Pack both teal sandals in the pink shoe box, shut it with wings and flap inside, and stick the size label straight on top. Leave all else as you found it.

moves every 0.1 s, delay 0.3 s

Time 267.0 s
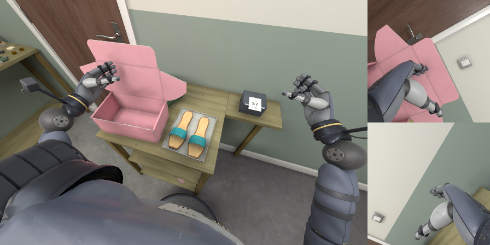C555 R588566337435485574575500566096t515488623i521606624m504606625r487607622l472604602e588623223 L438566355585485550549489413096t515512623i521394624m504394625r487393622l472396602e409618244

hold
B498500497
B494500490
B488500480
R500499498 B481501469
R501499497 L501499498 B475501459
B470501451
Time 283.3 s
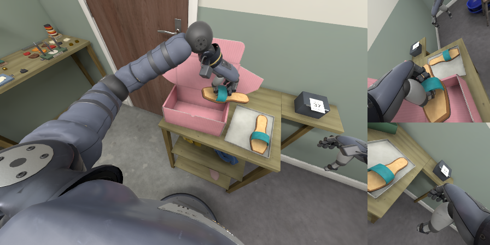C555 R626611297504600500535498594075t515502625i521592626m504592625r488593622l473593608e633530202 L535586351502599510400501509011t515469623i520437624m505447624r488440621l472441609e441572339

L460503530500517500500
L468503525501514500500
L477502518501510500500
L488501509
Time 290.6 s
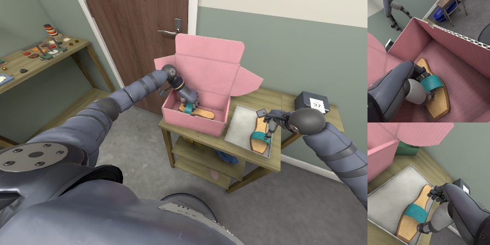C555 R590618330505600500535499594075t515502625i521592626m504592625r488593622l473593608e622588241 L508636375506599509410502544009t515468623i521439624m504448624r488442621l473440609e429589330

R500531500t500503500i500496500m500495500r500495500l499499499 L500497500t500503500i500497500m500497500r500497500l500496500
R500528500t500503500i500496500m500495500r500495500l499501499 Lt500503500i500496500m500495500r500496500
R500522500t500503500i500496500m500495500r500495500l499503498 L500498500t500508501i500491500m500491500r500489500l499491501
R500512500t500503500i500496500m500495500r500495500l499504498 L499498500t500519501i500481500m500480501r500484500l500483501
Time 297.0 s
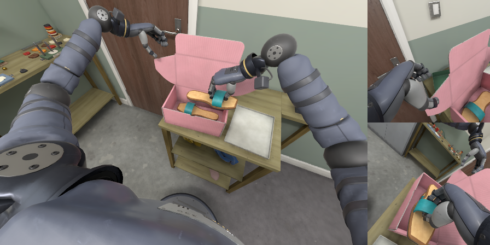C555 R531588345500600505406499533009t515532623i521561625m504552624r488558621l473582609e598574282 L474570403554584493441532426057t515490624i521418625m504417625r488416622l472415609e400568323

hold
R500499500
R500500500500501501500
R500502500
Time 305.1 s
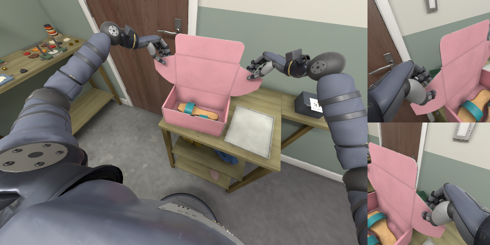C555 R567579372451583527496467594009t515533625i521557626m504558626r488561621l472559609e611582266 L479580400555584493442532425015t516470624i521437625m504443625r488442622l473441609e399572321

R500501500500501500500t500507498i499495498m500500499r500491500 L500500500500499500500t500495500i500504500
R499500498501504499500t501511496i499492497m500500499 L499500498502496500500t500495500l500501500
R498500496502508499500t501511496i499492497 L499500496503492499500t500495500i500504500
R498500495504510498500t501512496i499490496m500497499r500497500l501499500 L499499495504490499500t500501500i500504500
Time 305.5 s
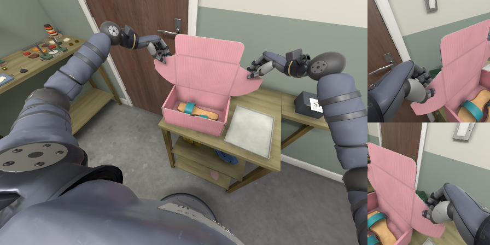C555 R567579372452583527496467594004t515535625i521555627m504553625r488554622l472552609e611582266 L479580400555584493442532425006t515465624i521440625m504449626r488448622l472446609e399572321

R497500495504511498500t500510496 L500499494504489499500t500498499i499500500m500501499r500502500l500502500
R497500495504512498500t500509497 L500500494504488499500t501493498i499501499m500503499
R497500495504513498500t501510497i500490497l500499500 L500501494504487499500t501487496i499502498m500503498
R496500494501513500500 L500500493501487500500i500504498
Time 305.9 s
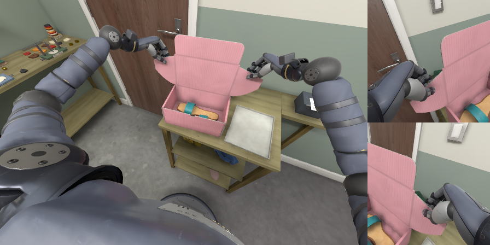C555 R567580371457583536506464593000t515538624i521554626m504551624r488548622l472550609e611584264 L479580399555583504451536421002t515464625i521444626m504450626r488449622l472447609e395570318

R495500494498514503500 L501500492496486500500m500505498l500501500
R494499495495515505500r500498499 L502499492492485499500m500506497r500502499
R493499494492515506500e490500511 L502499492490485498500
R491499494492515508500e489498513 L503499491490485498500
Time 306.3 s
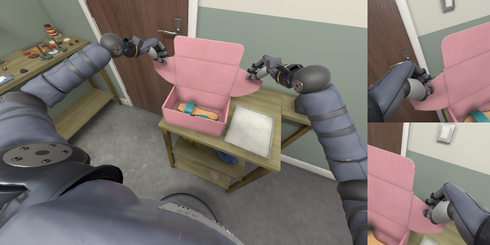C555 R566580369466582545524461589000t515538624i522553626m504551624r488548622l472549609e610589262 L479580397554583517467539414000t515460624i521444624m504449626r488450622l472449609e389567313

R490500495493515509500t503511496i499493497r501497498 L504499490489485497500
R489500495493514509500 L506499490489485496500
R488500496494514509500 L507499491489485495500
R488500497495515510500t505510497 L507500491490484494500t504491497m502507497r500503498
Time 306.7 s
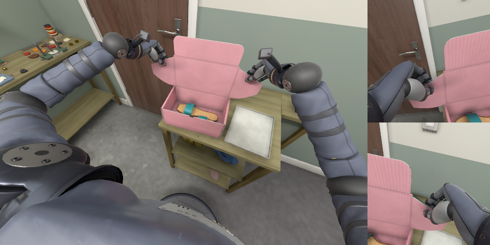C555 R565580366468583545548473584000t513538624i521552626m504551624r487549622l472549609e606590266 L479580394551584518489527404000t513460624i521445624m503449626r487450622l472450609e389567313

R487500497496515511500 L508500491490485493500
R487500497497515511500 L509501491491485493500
R487500498497514511500m500498499r500499500e484502511 L509501492491485492500m500506497r500499501
R488501499498514512500e491496510 L509501492492485492500e511506509
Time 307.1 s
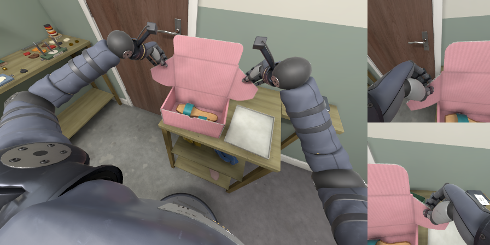C555 R561580365467583546568487572000t514538624i521553626m504551624r488547621l472549609e600591271 L480580390554583518513513402000t514460624i521443624m504449626r488452621l472450609e392569315

R488501499499514512500e498490509 L509501493492485491500
R488500500500515511500t500509498e501487509 L510502493493485490500
R488501501501515511500e500487509 L510502493494486490500
R488501501502514511500e498490508 L511502494495486490500t498490497m501505498r500501500
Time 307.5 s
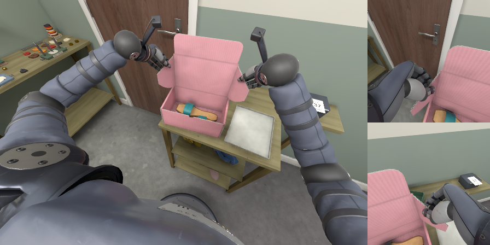C555 R558580364465578552584502555000t516539624i521554626m504551624r488546621l472549609e594592275 L483579388558578522536499407000t516461624i521443625m504450625r487452621l472450609e396572319

R488501501503512510500e496493507 L511502495495487490500
R490501502502510508500e496495506 L510502495496490491500
R491501502502507506500e496496505 L509502496497493493500t498488496
Rt497511495m500498499e497498503 L507502497498497496500
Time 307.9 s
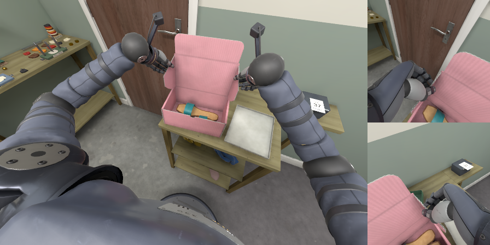C555 R554579364467570563593516532002t518537625i521556627m504552624r488546621l472549609e594586279 L486579386563571532557485419003t518463625i521443625m504447626r487452621l472450609e402576322

R494500501500499502500 L506502498499500498500
hold
hold
R492503494500496500500e506498497 L503504491499503498500
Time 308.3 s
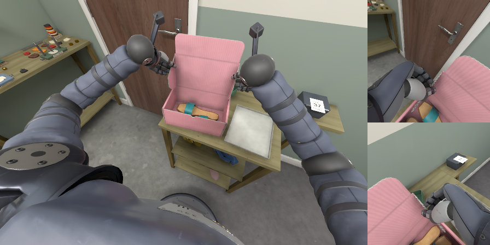C555 R553580365469567567595519525003t518536625i521556627m504552624r488546621l472549609e593585280 L487579386564568536563481424004t518463625i521442625m504446626r487453621l472450609e405578323

R490507487501495500500t496511496e509502493 L501508484500505498500
R489511481501494500500e508508489 L500511478500506499500
R488514480500494501500e506512488 L499514476499506499500
R488517481500493501500 L499517478499506498500
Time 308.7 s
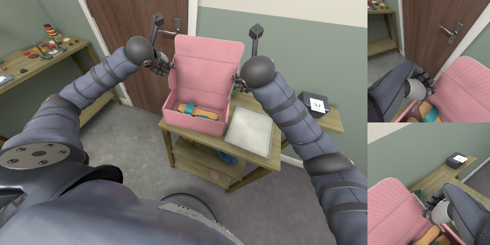C555 R552580363468567567595519525004t517536624i521557627m504553624r488546621l472549609e594585279 L487580384565567536562481424004t518463625i521442625m504446627r487453621l472450609e404578322

R489520481500493500500 L498520478499507499500
R490523482500493500500 L498522479499507499500
R490525484500492500500 L499524481499507499500
R491527486499492500500 L499525483499506499500
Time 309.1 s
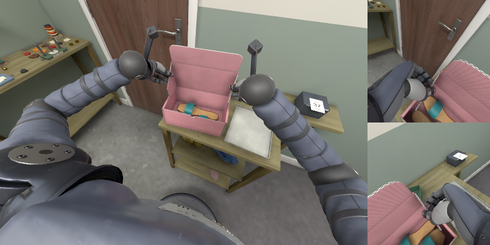C555 R549585355465565567593519531005t516536624i522558627m504552624r488546621l472549609e597589274 L484584375567566534558482420006t517463625i521440625m504444628r487453621l472450609e396577316

R491528488499493500500m500499500 L500526485500506499500
R492527490500493500500e507510482 L500525487500507499500
R493525492e508507484 L500522488499506499500
R495516495499495500500e504504490 L501514493
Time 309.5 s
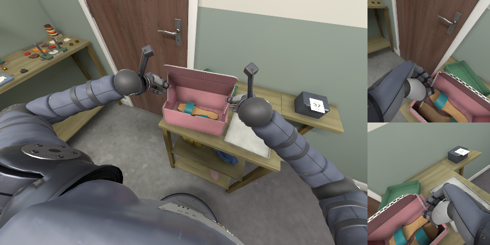C555 R547594347461564566591518537005t515535625i522559627m504551624r488546621l472549609e600596267 L482593368570565530552483417007t518463625i521438626m504446627r487453621l472450609e388574309

hold
Rt499512497i499485495 L502502499499503500500
hold
hold
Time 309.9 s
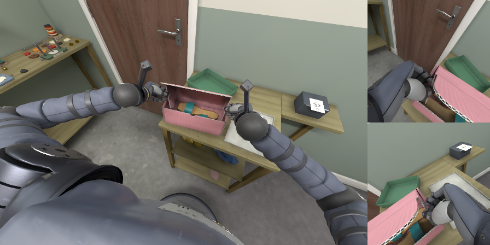C555 R546601344458564565590517541006t515534625i522559627m504551624r488546621l472549609e603599260 L482600364571564528549483414006t519464625i521437626m504449626r487453621l472450609e383572304

hold
R497503501t499509498i499490497 Lt498488496i500510498m500503499r500498500l500499500
Rt500503499i500497499 Lt497504500i500496501m499489502r498484504l495486503
Rt500499500i500501500m500501500r500501500l500501500 Lt496531502i500477502m499468504r497461505l495464501
R497503501t500498500i500502500m500503500r500503500l500503500 Lt497544499i500461498m500448499r498452502l499455495
Rt499496500i500503500m500504500r500504500l500504500 Lt499542497i500463496m501458498r501459497l505465492
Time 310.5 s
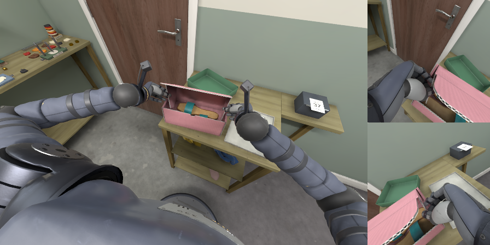C555 R546601344458564565589517542006t515534625i522559627m504551624r488546621l472549609e603599260 L482600363572564527548483414006t519464625i521437626m504449626r487452621l472450609e383571303

Rt499496499i500504499m500506500r500506500l500505500 Li501473493r503477495l505481492
Rt500490499i499511498m500514501r500516500l499517500 Li500492498m500491498r502489496l503490495
Rt500484499i499517498m500520501r500526501l499523500 Li500501500r501496498l500494496
Rt500478499i499523497m500522501r500528501l499526501
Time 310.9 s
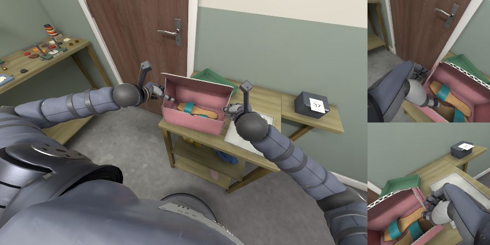C555 R545601344457564564589517543012t515531625i522562628m504553624r488548621l472551609e603599260 L482600363572564526546483413086t515502626i521401626m504403627r485404625l470406608e383571303

Rt500475500i499523499m500522501r500529501l499526499
Rt500481500i500518500m500523500r500520501l500522496
Ri500509501m500517500r500515499l502513496
Ri500503500l502506497
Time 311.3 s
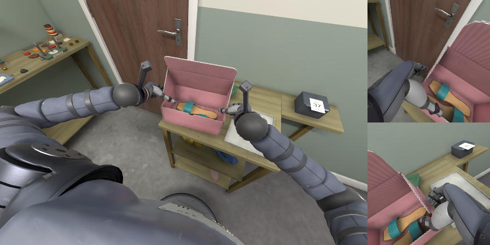C555 R545602344457564563589517543046t515516624i521580625m504573625r488573622l471575610e603599260 L482600363572564525546483413096t515512623i521394624m504394626r487393621l472398604e383571303

Rr500504499
R500499498 L499499499
R501493491500497500500 L494494494500502500500
R504486484500494500500 L489488490500505500500
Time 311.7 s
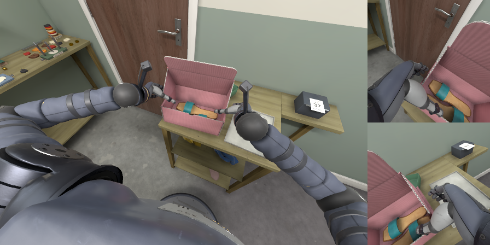C555 R545602344457564563588517543085t515497624i521597626m504596625r488596622l472596607e603599260 L482600363572565525546483413096t515512623i521394624m504394626r487393621l473399604e383571303

R513477482501493499500 L481481494500507500500
R516470484502493497500e523483491 L477478504501508500500
R502462488505494492500e510480509 L482481524503511499500
R484457493508496487500e495480529 L490486542505514498500
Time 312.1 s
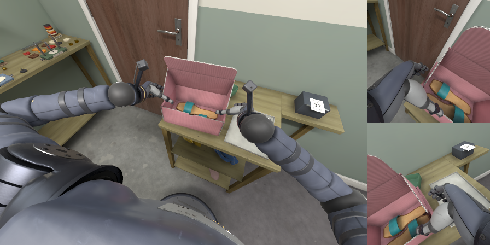C555 R545599340454564561587517547085t515497624i521597625m504597625r488597622l473594607e606598258 L480598361573565523543482412096t515512623i521394624m504394626r487393621l473399604e380563301

R473457496510497484500e484477540 L494489552507515497500
R471458497510497484500e480474541 L496492554507515498500
R473457495510497485500e480471539 L498491552507515498500e516549521
R475458494510497485500e479468536 L501490550507515498500e523543525
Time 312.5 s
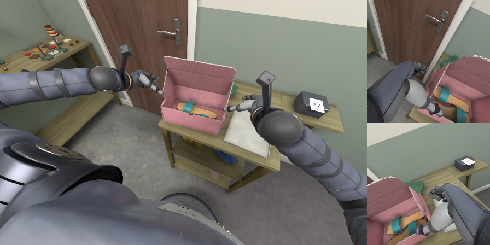C555 R546583335456565562583504555085t515497624i521597625m504597625r488597622l473594607e609590262 L472590370576563514528486405096t515512623i521394624m504394626r487393621l472399604e375546297

R479464495509497487500e481467529 L502492543507513499500
R481470496507497489500e491456523 L501495536506511499500
R482473497506497490500e500432518 L500495533505510499500
R481469496508498489500e497414515 L504495534506511499500
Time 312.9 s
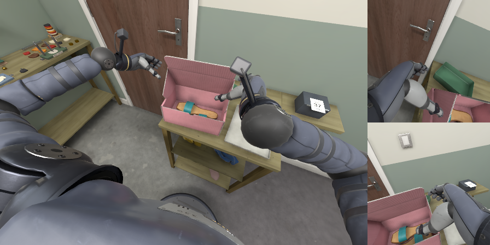C555 R535565333469564570579476557085t515497624i521597625m504597625r488597622l473594607e601578278 L472585392580559502506495400096t515512623i521394624m504394625r487393621l472399604e382565305

R478464496509498486500e489412510 L510498538507513498500
R476468500510497485500e481426505 L522505532508515498500
R476477508510496484500e479449502 L535514520508515498500
R479490516510496484500 L543520506507513499500
